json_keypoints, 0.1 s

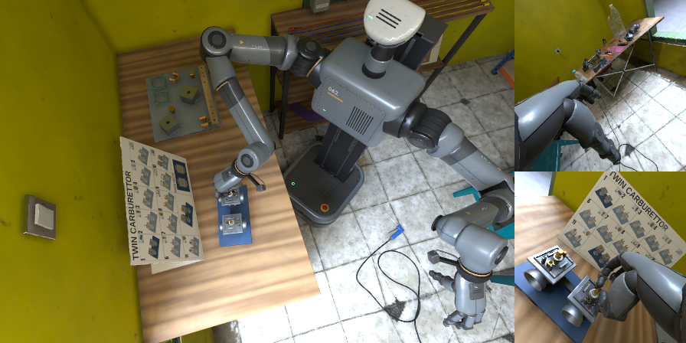R 556 -159 120, 1 0 -100, 84 -54 1, 0, tips 12 37 108, 25 54 110, 6 45 64, -14 42 57. L 423 510 238, 1 0 -100, -64 -77 0, 96, tips 17 13 122, 29 -106 123, 6 -107 125, -18 -107 121. Base. Camera 710 148 1064, -27 -28 -92, -65 76 -3
{"right": {"points": [555.8, -158.8, 239.8, 548.0, -154.0, 119.8, 564.9, -164.8, 119.9], "thumb": [11.8, 36.9, 107.9], "index": [24.6, 54.3, 110.2], "middle": [5.6, 44.5, 63.9], "ring": [-13.5, 42.5, 57.1]}, "left": {"points": [422.4, 510.1, 358.4, 386.1, 465.0, 238.4, 460.2, 554.3, 238.4], "thumb": [16.9, 12.6, 122.0], "index": [29.1, -106.0, 123.5], "middle": [5.6, -106.9, 124.6], "ring": [-18.0, -107.0, 121.0]}, "base": [0.0, 0.0, 0.000]}

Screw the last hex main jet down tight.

{"right": {"points": [555.0, -160.6, 238.8, 547.9, -154.9, 118.7, 563.2, -167.8, 118.8], "thumb": [24.0, 57.8, 95.9], "index": [23.6, 33.5, 92.3], "middle": [5.6, 44.6, 63.8], "ring": [-13.4, 42.6, 57.9]}, "left": {"points": [422.6, 509.4, 358.7, 386.3, 464.3, 238.7, 460.3, 553.6, 238.8]}, "base": [-0.1, 0.0, 0.000]}
